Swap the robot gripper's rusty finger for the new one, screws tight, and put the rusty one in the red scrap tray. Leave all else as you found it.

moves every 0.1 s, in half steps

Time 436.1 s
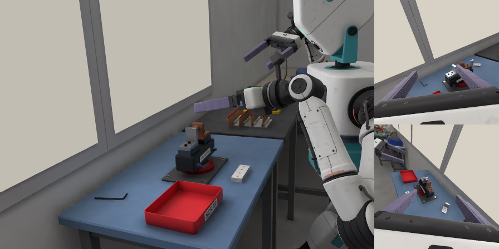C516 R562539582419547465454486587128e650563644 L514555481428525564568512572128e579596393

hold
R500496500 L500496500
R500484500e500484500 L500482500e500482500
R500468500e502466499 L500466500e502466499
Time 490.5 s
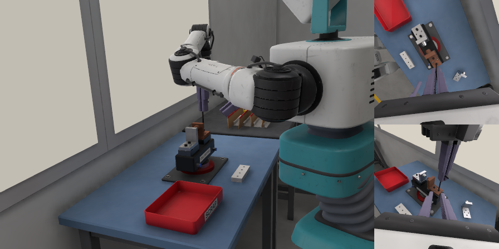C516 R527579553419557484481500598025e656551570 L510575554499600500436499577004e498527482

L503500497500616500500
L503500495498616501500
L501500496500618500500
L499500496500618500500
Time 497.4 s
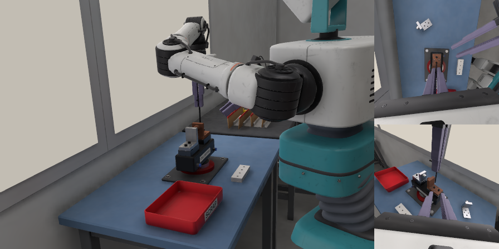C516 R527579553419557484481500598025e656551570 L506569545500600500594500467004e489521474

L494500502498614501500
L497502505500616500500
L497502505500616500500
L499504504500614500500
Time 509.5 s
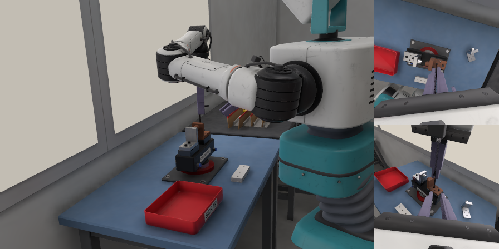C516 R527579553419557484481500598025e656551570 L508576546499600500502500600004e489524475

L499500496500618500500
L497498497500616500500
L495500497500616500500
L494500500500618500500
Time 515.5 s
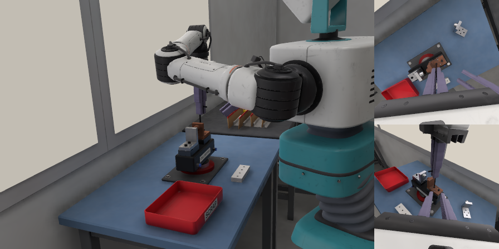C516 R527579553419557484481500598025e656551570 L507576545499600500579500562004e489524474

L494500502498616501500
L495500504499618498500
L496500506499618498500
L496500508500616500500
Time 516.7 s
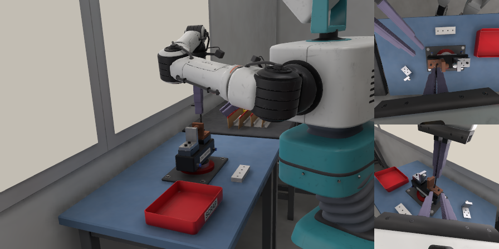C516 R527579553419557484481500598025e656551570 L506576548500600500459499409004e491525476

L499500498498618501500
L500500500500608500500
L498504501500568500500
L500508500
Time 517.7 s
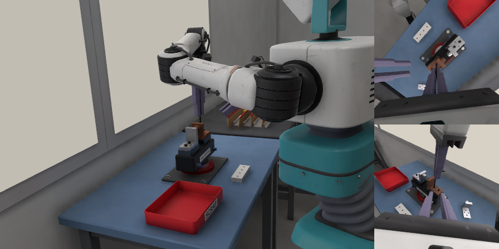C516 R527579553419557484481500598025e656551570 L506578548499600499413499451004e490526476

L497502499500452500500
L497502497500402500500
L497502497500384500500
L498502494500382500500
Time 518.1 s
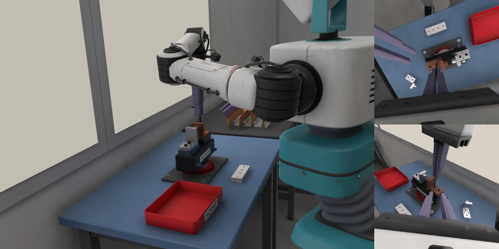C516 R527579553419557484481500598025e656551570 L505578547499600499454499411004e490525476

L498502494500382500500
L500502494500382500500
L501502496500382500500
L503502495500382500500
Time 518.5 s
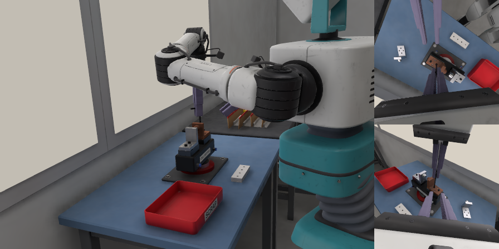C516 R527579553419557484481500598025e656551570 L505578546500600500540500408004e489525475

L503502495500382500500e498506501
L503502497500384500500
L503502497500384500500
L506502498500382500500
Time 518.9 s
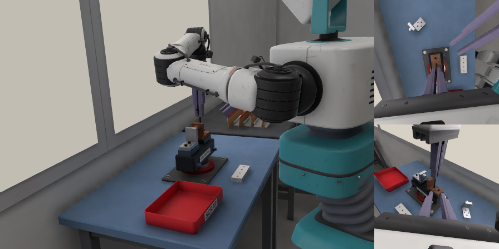C516 R527579553419557484481500598025e656551570 L506578545500600500596500472004e488526474

L506502498500382500500
L504502501500382500500
L504502501499384498500
L505502503500384500500
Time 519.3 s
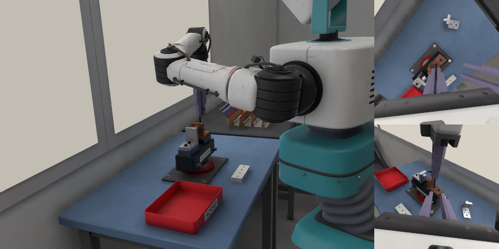C516 R527579553419557484481500598025e656551570 L507578545500600501582500557004e488526474

L503502503498382501500
L503502503498382501500
L501502504500382500500
L501502504500384500500
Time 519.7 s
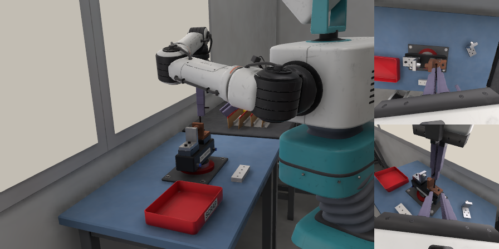C516 R527579554419557484481500598025e656551570 L508578546499600500508500600004e489525475

L499502504500384500500
L499502504500382500500
L497502503500382500500
L497500503500390500500
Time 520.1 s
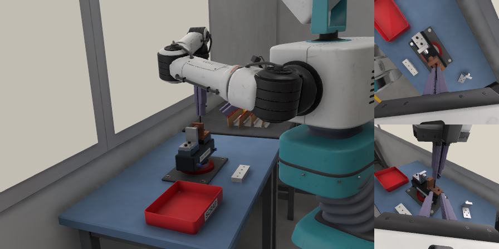C516 R527579553419557484481500598025e656551570 L507578547499600500428499569004e490524476

L498494501500432500500
L500488500500484500500
L502486499499546498500
L503494497500594500500
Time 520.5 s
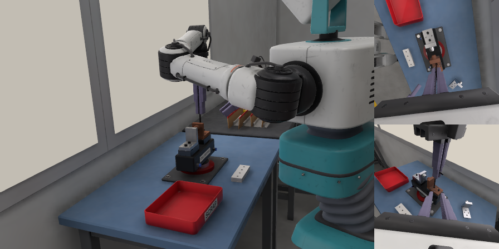C516 R527579553419557484481500598025e656551570 L507576547499600499418500558004e491523476

L503500497500614500500
L503500497500616500500
L501500496500616500500
L501500496500616500500
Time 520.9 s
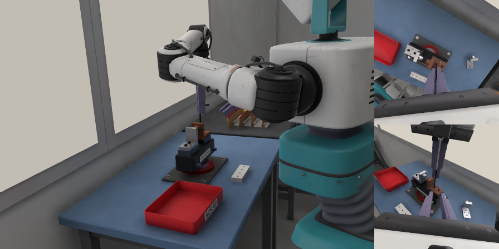C516 R527579554419557484481500598025e656551570 L508576546499600500491500600004e490524475

L499500496500618500500
L499500496500618500500
L496500495500616500500
L495500497500616500500
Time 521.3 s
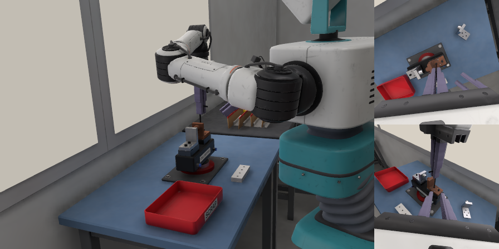C516 R527579554419557484481500598025e656551570 L507576546499600500571500570004e489524474

L494500502500618500500
L493500504500618500500
L496500506500618500500
L496500508500616500500
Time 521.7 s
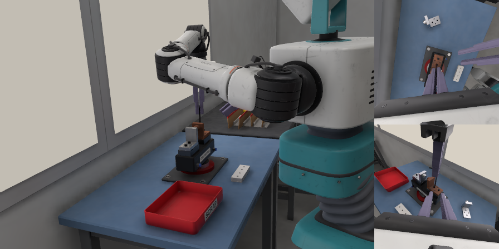C516 R527579554419557484481500598025e656551570 L506576546500600500599500489004e489524475

L498500507498616501500
L500500506498618501500
L501500504500618500500
L500500500500618500500
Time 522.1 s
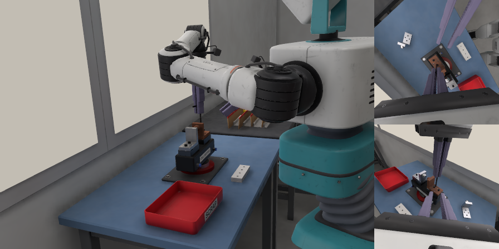C516 R527579554419557484481500598025e656551570 L506576548500600499555500416004e491524476

L500500500500618500500
L500500500499616498500
L500500500497616499500
L500500500500618500500
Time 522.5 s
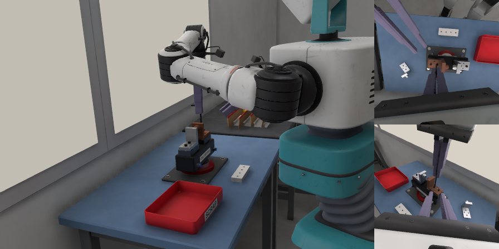C516 R527579553419557484481500598025e656551570 L506576548500600499470499405004e491525476

L500500500500618500500
L500500500500610500500
L500504500500568500500
L500508500500524500500
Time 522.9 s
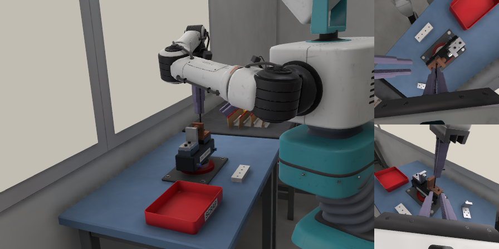C516 R527579553419557484481500598025e656551570 L506576548500600499414499449004e491525476

L500510500
L500508500
L500506500
hold
hold
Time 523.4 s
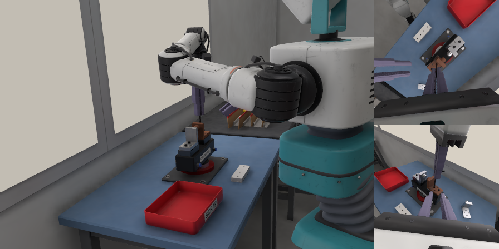C516 R527579553419557484481500598025e656551570 L506578548500600499413499451004e491526476

L499502498500452500500
L497502497500402500500
L496502495500384500500
L498502494500382500500
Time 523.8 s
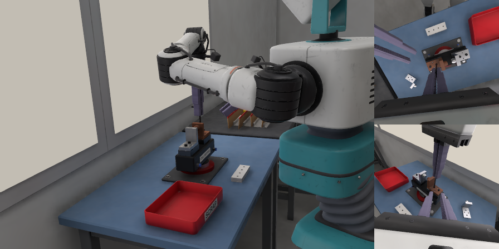C516 R527579553419557484481500598025e656551570 L505577547500600499454499411004e490525476

L500502494500382500500
L501502496500382500500e495508497
L501502496500382500500
L503502495500382500500
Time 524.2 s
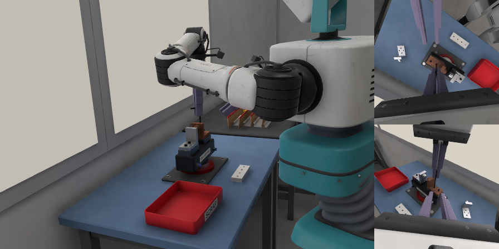C516 R527579553419557484481500598025e656551570 L505577546500600500540500408004e489526475

L503502495500382500500
L503502497500384500500
L505502496499384498500
L506502498500382500500
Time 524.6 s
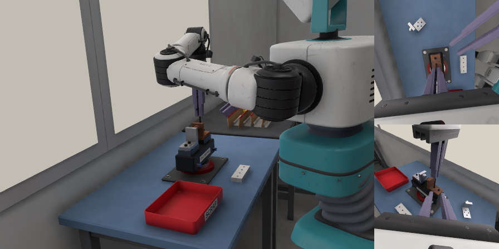C516 R527579553419557484481500598025e656551570 L506577545500600500596500473004e488526474

L506502500500382500500
L504502501500382500500
L504502501500382500500
L505502503500384500500
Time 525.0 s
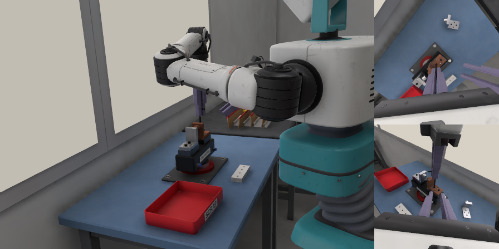C516 R527579553419557484481500598025e656551570 L507577545499600501582500558004e488526474

L503502503500384500500
L503502503499382498500
L501502504499382498500
L501502504498382501500
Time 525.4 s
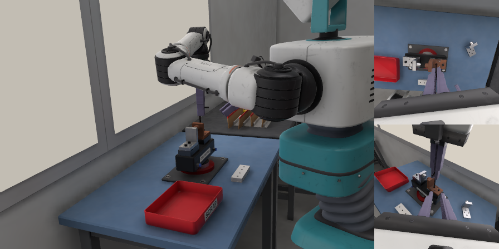C516 R527579554419557484481500598025e656551570 L507577546499600501518500598004e489526475

L499502504498382501500
L499502504500384500500
L497502503500384500500
L497500503500390500500
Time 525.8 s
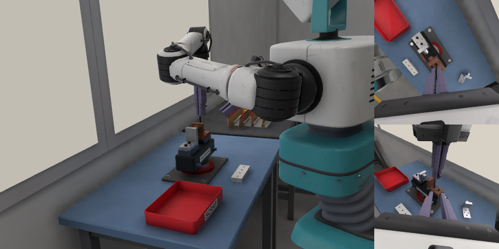C516 R527579553419557484481500598025e656551570 L507577547499600500428499569004e490525476

L499494503500430500500
L500488500500484500500
L502486499500546500500
L503494497500594500500
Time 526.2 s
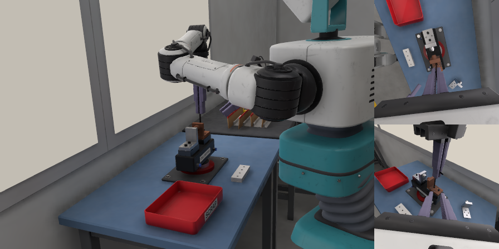C516 R527579553419557484481500598025e656551570 L507576547499600500418499557004e491524476

L503500497500614500500
L501500496500616500500
L501500496498616501500
L501500496498616501500
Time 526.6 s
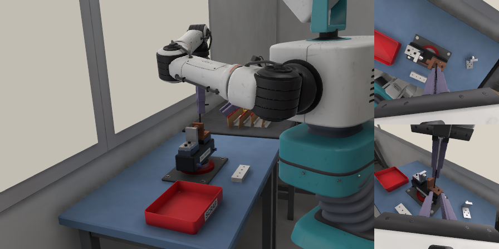C516 R527579553419557484481500598025e656551570 L507575546499600500490500600004e490524476

L501500496499618498500
L498500494499618498500
L496500495500616500500
L497500497500616500500
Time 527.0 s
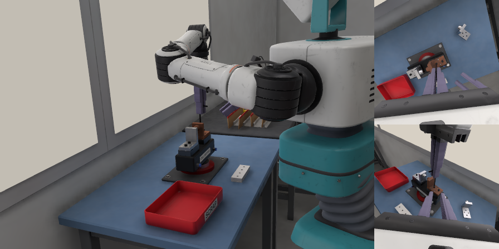C516 R527579553419557484481500598025e656551570 L507576546500600500563501578004e489524475

L496500501500618500500
L493500504500618500500
L494500508500618500500
L496500508500618500500
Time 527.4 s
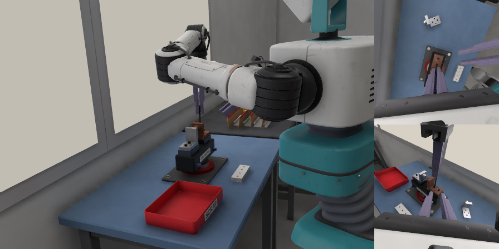C516 R527579553419557484481500598025e656551570 L506576546500600500599500489004e489524475

L498500507500616500500
L500500506500616500500
L499500504500618500500
L499500503500618500500
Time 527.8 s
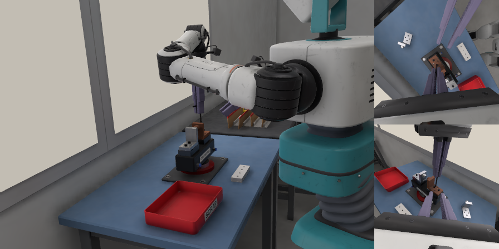C516 R527579554419557484481500598025e656551570 L506576547500600500555500416004e490524476

L500500500498618501500
L500500500498618501500
L500500500500616500500
L500500500500616500500
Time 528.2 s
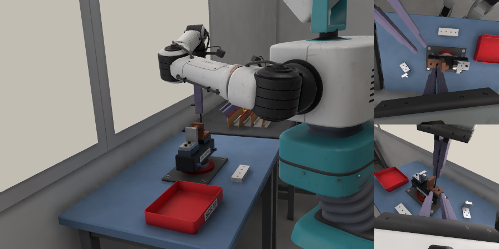C516 R527579554419557484481500598025e656551570 L506576548500600499470499405004e491524476

L500500500498618501500
L500500500498610501500
L500504500500568500500
L499508498500524500500
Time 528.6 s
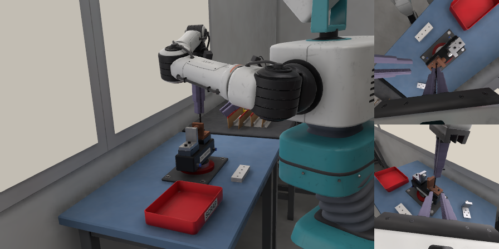C516 R527579554419557484481500598025e656551570 L506576548499600499414499449004e491525476

L499510498
L500508500
L500506500
hold
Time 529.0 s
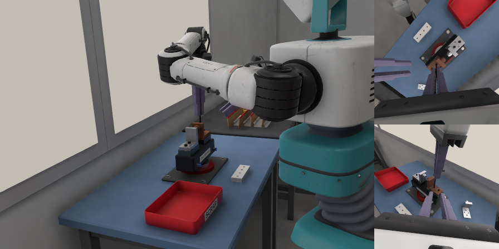C516 R527579553419557484481500598025e656551570 L506577548499600499413499450004e491525476

hold
L499502498500452500500
L497502497500402500500
L497502497500384500500e496510495
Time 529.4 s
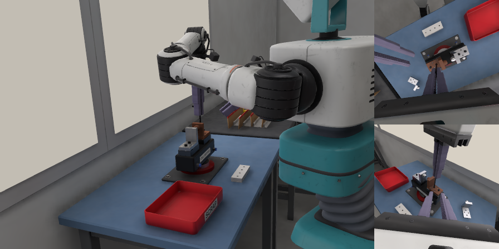C516 R527579553419557484481500598025e656551570 L505577547499600499436499424004e490525476

L498502494500384500500
L498502494500384500500
L500502494500382500500
L501502496500384500500
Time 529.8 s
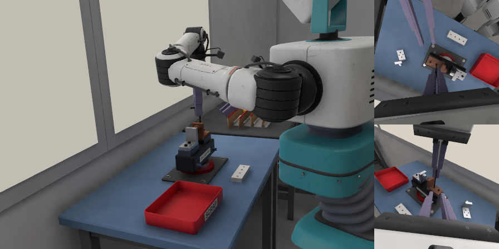C516 R527579553419557484481500598025e656551570 L505577546500600500529500404004e489526475

L503502495500384500500
L503502495500384500500
L503502497500384500500
L505502496500384500500
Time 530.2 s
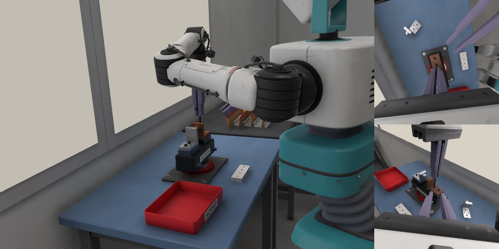C516 R527579553419557484481500598025e656551570 L506577545500600500592500460004e488526474

L506502498500384500500
L504502499500384500500
L504502501500384500500
L504502501500384500500
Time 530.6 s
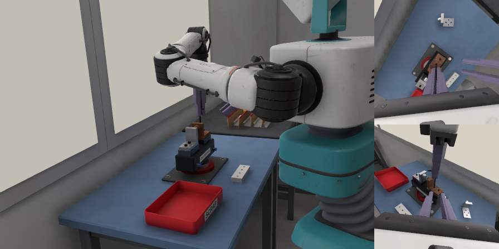C516 R527579553419557484481500598025e656551570 L507577545499600500594500535004e488526474

L505502503500384500500
L503502503500384500500
L503502503500384500500
L501502504499384498500
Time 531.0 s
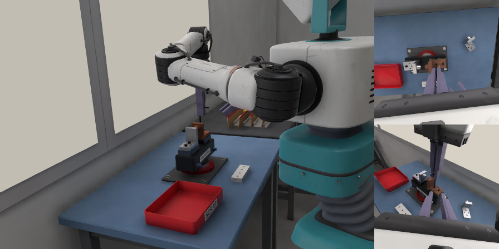C516 R527579553419557484481500598025e656551570 L508577546499600501533500594004e489526475

L501502504499384498500
L499502504498384501500
L499502504498384501500
L497502503500384500500
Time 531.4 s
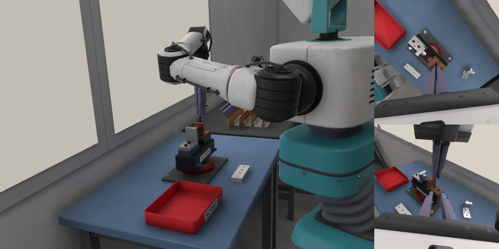C516 R527579554419557484481500598025e656551570 L507577547499600500440500580004e490525476

L497500503500392500500e503508501
L499494503500432500500
L500486500500476500500
L500474500500496500500
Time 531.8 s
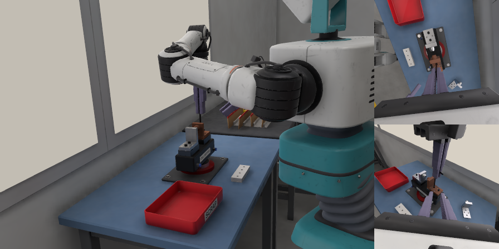C516 R527579554419557484481500598025e656551570 L507575547499600499413500549004e491525477

L500470500e506476498
L501480502e506480500
hold
L500500500
hold
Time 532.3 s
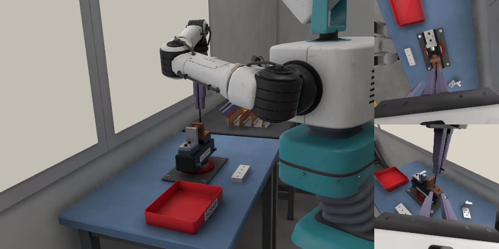C516 R527579554419557484481500598025e656551570 L507572548499600499413500549004e492522477

R499502503501500497500 L500498500
R494512514504494492500 L499486498e501484496
R488526527506486487500 L496470495503500497500e494470487
R476538537508470480500 L486450482512502492500e466468459
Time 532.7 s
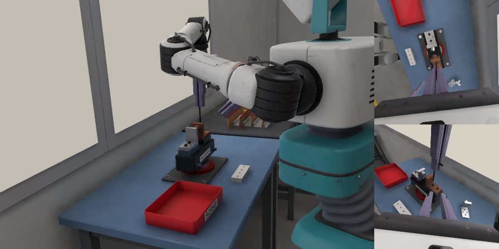C516 R526581557423562482476499597025e652551571 L507568547500600500413500549004e492518475

R466542538508452474500 L475438462520502485500e438466423
R461530517504440480500 L465438444529502478500e416482388
R461514498498436488500 L459442431535504472500e408512366
R463500483492436501500 L463446424539508471500e417540359
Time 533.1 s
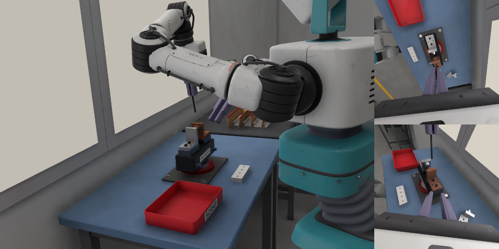C516 R518588561446572456438502579025e627553574 L500555536514597521414502551004e475515453

R462490472486440509500 L467452422541510470500e434552355
R465490469485446513500 L475454422543512471500e454554351
R469496470486456515500 L489450420549518476500
R476510472488468514500 L505450425548520480500
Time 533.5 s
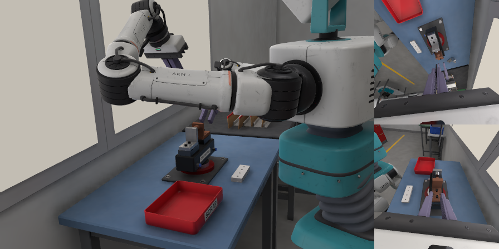C516 R510586554464561429412503547025e601552568 L495545519535580549419500559004e464527421

R486524482494484508500 L516458445536516488500
R494530489499496503500 L517472469523512495500
R499526498 L511486490
R497514499 L504496499502504499500
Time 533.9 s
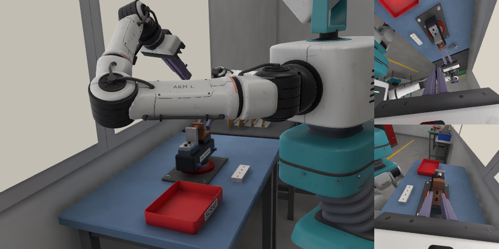C516 R509590551468557424408501540025e595554564 L497539511544567560424492565004e464532407

R497506499 L500500500
hold
hold
R501500502500500500476
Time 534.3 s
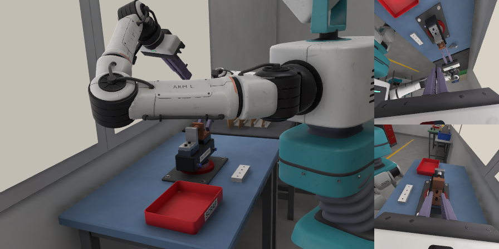C516 R508592551468557425408500540025e596554564 L497538511545567559425492566004e464532407

hold
hold
hold
hold
R500498500
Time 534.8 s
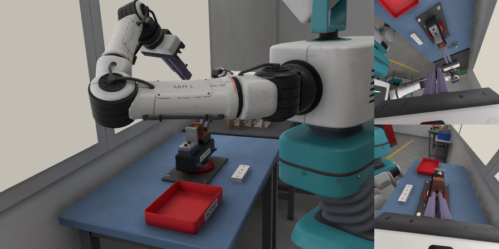C516 R508592551468557425408500540008e595554564 L497538511545567559425492566004e464532407

R500496500
R500492500
R500492500
R500488500
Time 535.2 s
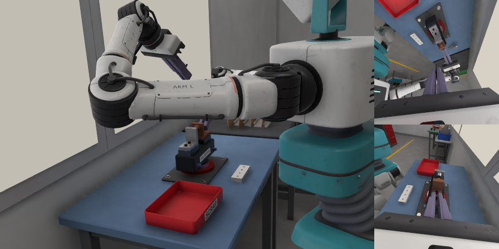C516 R508590551468557425408500540008e596554564 L497538511545567559425492566004e464532407

R500482500
R500468506506506498500
R500454513515514495500
R504454513525524492500
